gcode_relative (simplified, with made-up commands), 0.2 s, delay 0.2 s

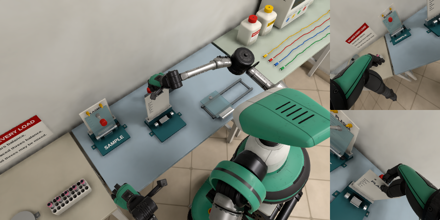R 586 47 239, 4 -7 -100, 100 -8 5, 1, tips 15 41 124, 23 58 124, 5 55 126, -10 43 56, -22 42 51. L 337 467 221, 0 0 -100, -100 0 0, 96, tips 15 12 123, 21 -106 124, 4 -106 125, -13 -107 122, -28 -104 102. Base. Camera 79 531 1201, 36 -38 -85, -76 -65 -3

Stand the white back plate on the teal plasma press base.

T1 G91 G1 X0.1 Y-0.8 Z-4.5 A0.0 B0.0 C0.0 S0.2
